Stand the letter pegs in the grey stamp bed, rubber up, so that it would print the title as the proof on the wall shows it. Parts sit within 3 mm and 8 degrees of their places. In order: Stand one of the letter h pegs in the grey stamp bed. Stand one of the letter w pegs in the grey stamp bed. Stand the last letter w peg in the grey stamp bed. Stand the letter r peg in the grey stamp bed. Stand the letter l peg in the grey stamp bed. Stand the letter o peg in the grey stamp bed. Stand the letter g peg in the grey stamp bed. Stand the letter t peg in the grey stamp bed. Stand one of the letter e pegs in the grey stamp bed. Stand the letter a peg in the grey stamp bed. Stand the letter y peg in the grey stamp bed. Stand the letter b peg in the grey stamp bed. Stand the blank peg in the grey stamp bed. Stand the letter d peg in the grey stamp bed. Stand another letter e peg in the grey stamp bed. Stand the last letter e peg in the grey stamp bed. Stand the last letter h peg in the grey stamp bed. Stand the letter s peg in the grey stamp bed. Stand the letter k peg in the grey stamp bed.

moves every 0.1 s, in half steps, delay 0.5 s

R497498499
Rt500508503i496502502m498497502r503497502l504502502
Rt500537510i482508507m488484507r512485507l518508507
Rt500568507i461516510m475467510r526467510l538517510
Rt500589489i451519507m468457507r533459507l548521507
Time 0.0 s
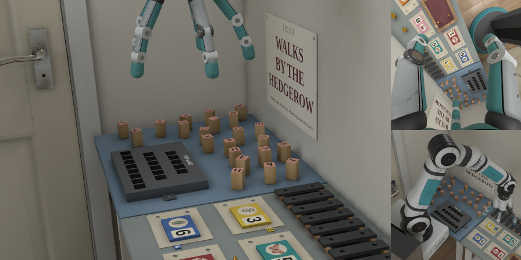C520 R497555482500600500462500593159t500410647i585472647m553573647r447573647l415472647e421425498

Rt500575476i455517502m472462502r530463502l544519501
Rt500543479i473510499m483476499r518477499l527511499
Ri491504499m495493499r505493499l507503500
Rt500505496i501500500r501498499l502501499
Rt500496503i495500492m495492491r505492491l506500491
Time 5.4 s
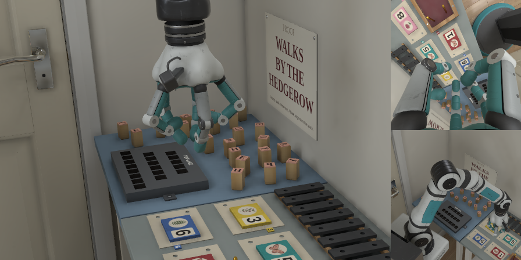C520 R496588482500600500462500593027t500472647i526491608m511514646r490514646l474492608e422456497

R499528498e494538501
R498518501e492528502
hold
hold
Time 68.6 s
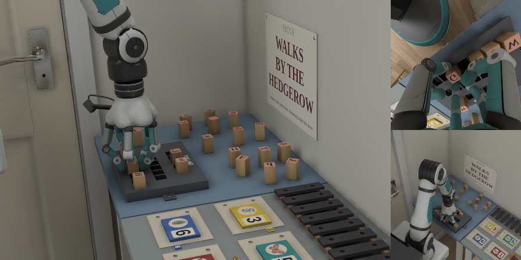C520 R464629563499600500597501525027t500469646i526491608m509513646r491513646l474492608e423478532

hold
R499488498
R499476498
R501464497
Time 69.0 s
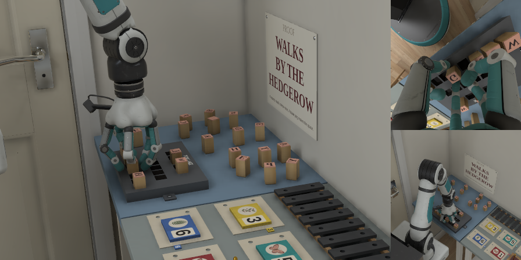C520 R464629563499600500597501525031t500468647i526491608m511515646r489515647l474492608e423478532

R505458497500502500500
R522472498500516500500
R548488502501532497500
R583498507502554496500
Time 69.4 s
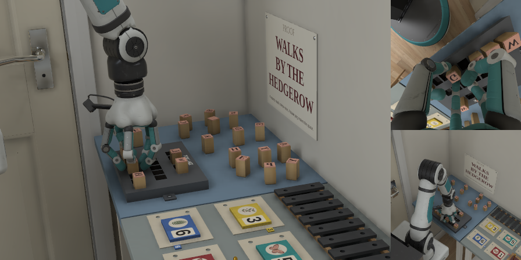C520 R464628563499600500597501525028t500471647i526491608m511515646r489515647l474492608e423478531

R608498511502570496500
R620500511501578495500
R622498510503580494500
R622498510506582494500
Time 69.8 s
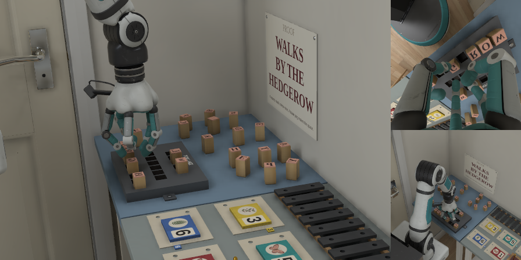C520 R466621563499600500598501520028t500471647i526491608m511515646r489515647l474492608e419475528

R623498509506582494500
R622500510506580494500
R617500510508578493500
R597504508506564494500
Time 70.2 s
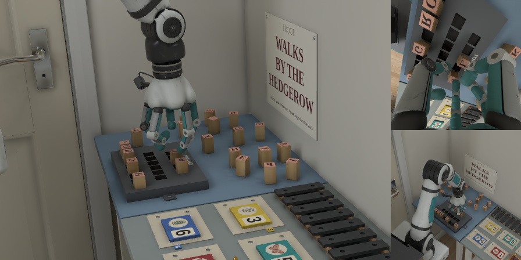C520 R488621565502600501596498472028t500471647i526491608m511515646r489515647l474492608e430481530

R570506505505548497500
R538506501505526497500
R513504499502510496500
hold
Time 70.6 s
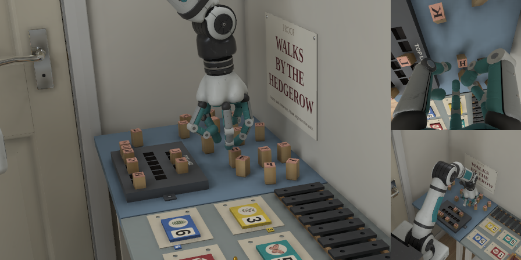C520 R515621568506600502561498421028t500471647i526491608m511515646r489515647l474492608e443491532

hold
hold
R499506498500498500500
R498516497
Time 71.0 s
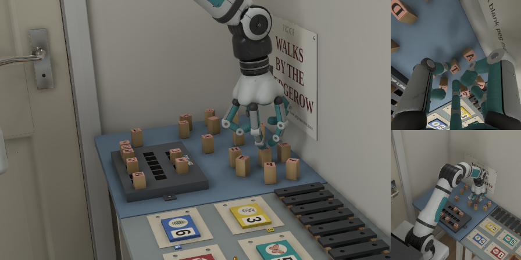C520 R532623569509600503528500404028t500471647i526491608m511515646r489515647l474492608e451500533

R498524497500498500500
R499526498
R499522498
R499516498
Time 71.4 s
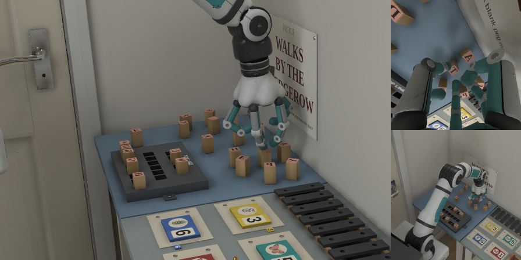C520 R532623569510599503527500404028t500471647i526491608m511515646r489515647l474492608e451500533

R499508498
hold
hold
hold
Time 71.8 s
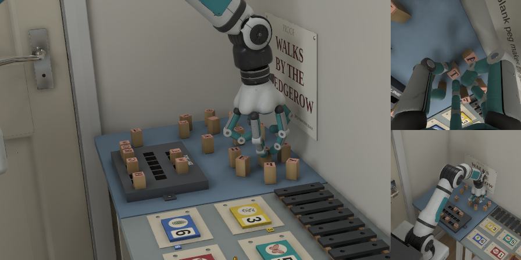C520 R532628569510599503528500404028t500471647i526491608m511515646r489515647l474492608e452503534

Rt500506500m496494500r504495500
hold
Rt500505500m497496500
Rt500503500m498498500
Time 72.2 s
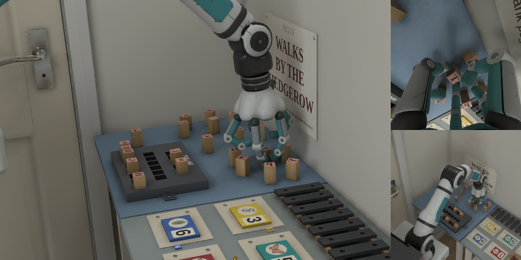C520 R532631569510599503528500404028t500471647i526491608m511515646r489515647l474492608e453504535

Rt500505499m497497499r501497498
Rt500506498m496496499r502495497
Rt500507497m496494498r502494496
Rt500508496m497493497r503493496
Rm498493495r503492496
Rt500509495m500495496r504492496
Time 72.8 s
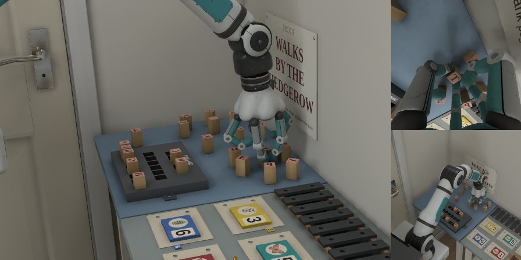C520 R532631569510599503528500404019t500476647i526491608m508511647r492512648l474492608e453504535

hold
hold
R498484497
R496468498
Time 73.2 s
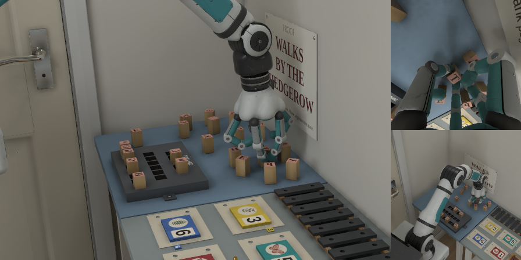C520 R532631569510599503528500404017t500477647i526491608m506511648r492511647l474492608e453504535

R480444498
R457430498
R420440498
R389464500500502500500
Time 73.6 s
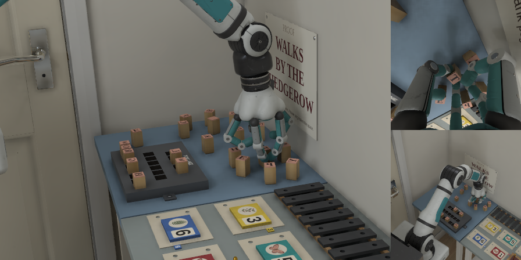C520 R532631569510599503528500404017t500477647i526491608m508511647r493510647l474492608e453504535

R373484501
R367496499501502502500
R367500499501502502500
R369500498
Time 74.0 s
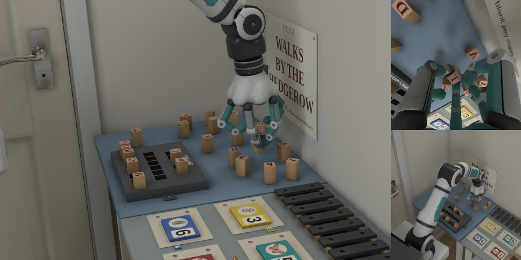C520 R528620569510599503528500404017t500477647i526491608m508511647r493510647l474492608e447496533

R381506498499502503500
R401510498
R441510498
R474506499
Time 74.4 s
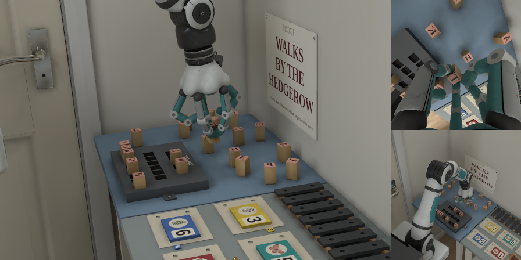C520 R501616570511599503527500404017t500477647i526491608m508511647r493510647l474492608e431482531

R493502500
hold
hold
R499504498501504502500
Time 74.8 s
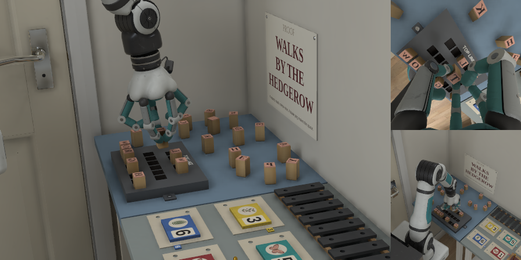C520 R475617570510599503526500403017t500477647i526491608m508511647r493510647l474492608e418475529

R499512498500506504500
R501520497
R501526497501502502500
R499526498
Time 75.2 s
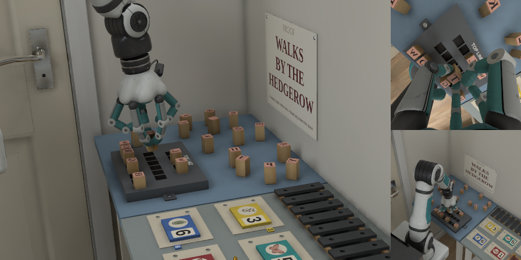C520 R472618570510599503526500403017t500477647i526491608m508511647r493510647l474492608e417475529

R499524498
R499520498
R499518498
R499514498
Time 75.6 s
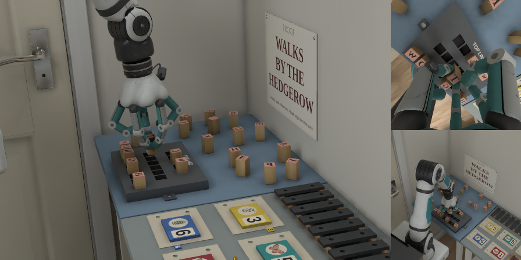C520 R472620570508600502523500403017t500477647i526491608m508511647r493510647l474492608e420477531

R499510498
R499506498
hold
hold
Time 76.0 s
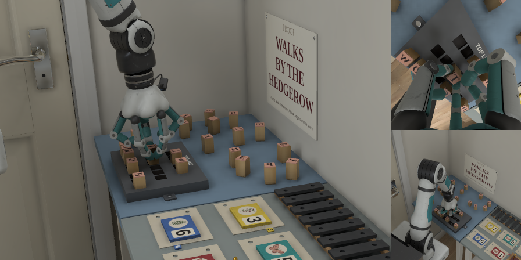C520 R472627570507600503523501403017t500477647i526491608m508511647r493510647l474492608e423479533

Rt500495500m503504500r497504500
Rt500491500m504506500r495506500
Rt500489500m504506500
Rt500495500
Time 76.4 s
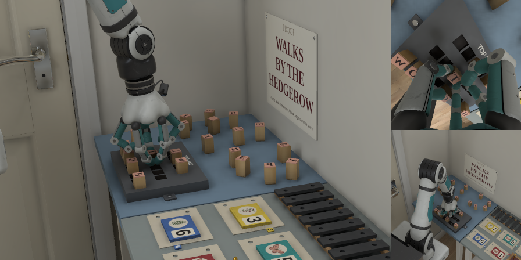C520 R472630570507600503523501403017t500477647i526491608m508510646r493510647l474492608e425481535

Rt500502500m500500501r499501500
Rm499499500r500499500
Rt500503500
Rt500502500
hold
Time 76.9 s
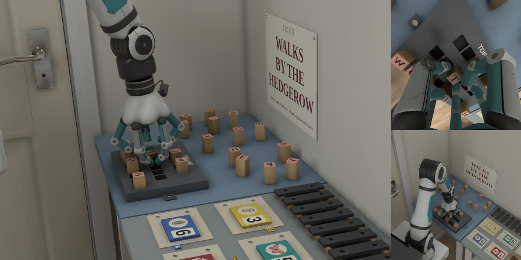C520 R472630570507600503523501403030t500469647i526491608m511515646r490515646l474492608e425481535

hold
R499484498500502500500
R504468495500504500500
R524450490501512502500
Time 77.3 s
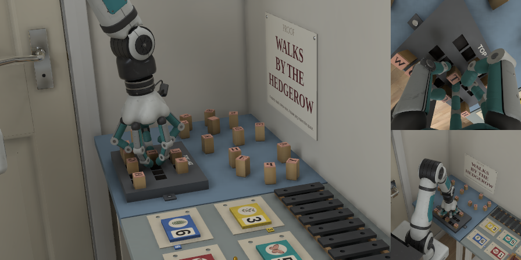C520 R472630570507600503523501403029t500471646i526491608m511515646r489515647l474492608e425481535

R554444485502526503500
R591462474500544504500
R620484467500558507500
R634498463500564507500
R632502464499564505500
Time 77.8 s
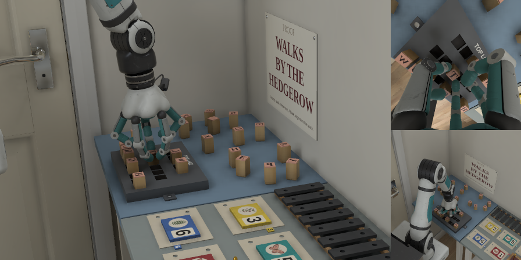C520 R473625570507600502520501402028t500472646i526491608m511515646r489515647l474492608e423479533

R613512468500556504500
R587520474499544503500
R549518485498526501500
R518510494499510498500
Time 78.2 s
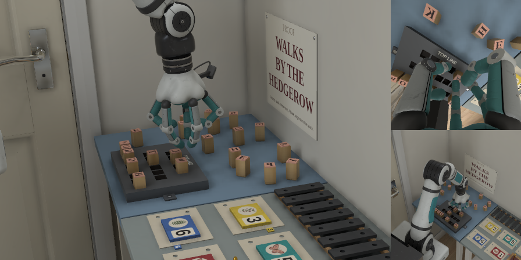C520 R495618564503600501484502401028t500472646i526491608m511515646r489515647l474492608e429481529

R502504499
hold
hold
R499498498
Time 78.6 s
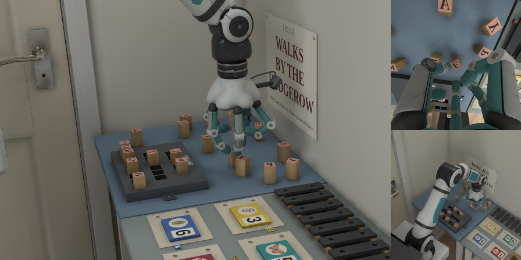C520 R516621559499600500450500413028t500472646i526491608m511515646r489515647l474492608e445492529

R499500498
R500506500
R500516500502498499500
R498524501
R497526499500498500500
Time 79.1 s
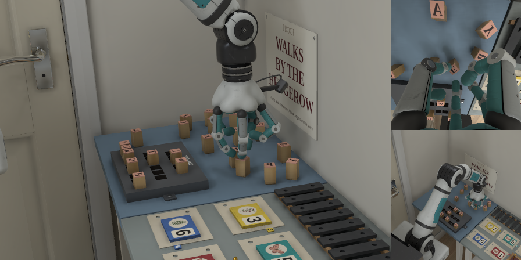C520 R519623558500600500446500416028t500472646i526491608m511515646r489515647l474492608e447494529

R499522498
R499516498
R499506498
R499500498
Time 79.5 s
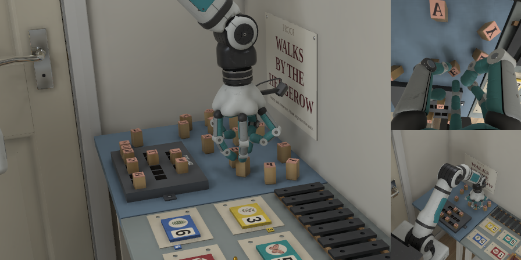C520 R519625558500600500447500415028t500472646i526491608m511515646r489515647l474492608e447495529

hold
hold
Rt500506500m496494500r504495500
hold
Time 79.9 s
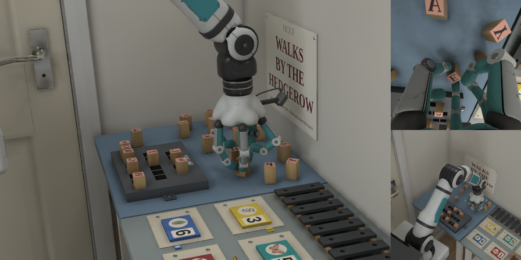C520 R519630559500600500448500415028t500472646i526491608m511515646r489515647l474492608e450497530

hold
Rt500503500r502497499
Rt500504499m498496499r503496499
Rt500506499m497495498r503494498
Rt500507498m496494497r504493497
Rt500508497m496493496r504493496
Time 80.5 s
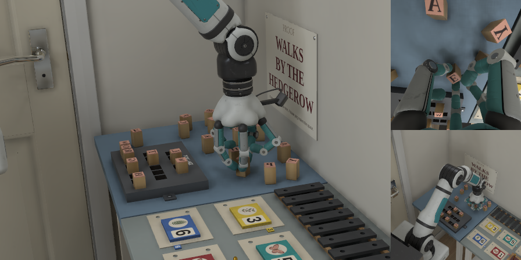C520 R519631559500600500448500415020t500476647i526491608m509512647r491512647l474492608e450498530

Rt500508495m496493496r504492495
Rt500509494m496492495
hold
hold
R499484498
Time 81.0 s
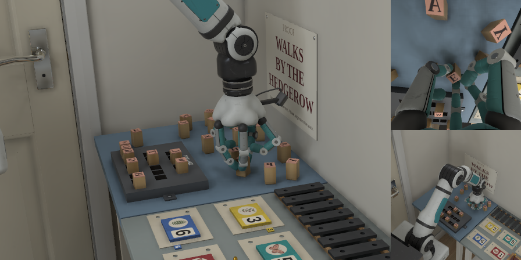C520 R519630559500600500448500415017t500477648i526491608m507510647r493510648l474492608e450497530

R499468498
R498444497
R495432496500496500500
R483442494501478502500
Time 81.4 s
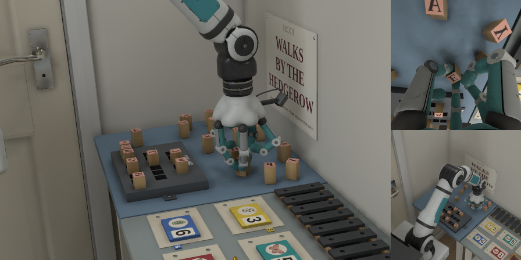C520 R519631559500600500448500415016t500476647i526491608m507509647r493509647l474492608e450498530

R467464491501456502500
R447484489500430500500
R430494488500410500500
R422498486500400500500
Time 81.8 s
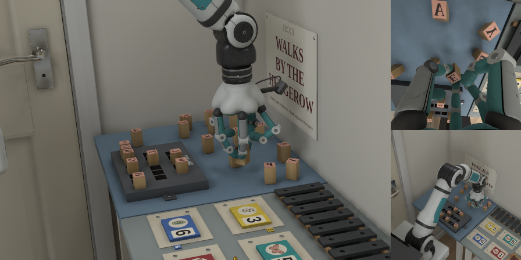C520 R519622559501600500448500414016t500476647i526491608m507509647r493509647l474492608e447494529

R421498484500396500500
R421498484500396500500
R423498483501396502500
R423498483501396502500
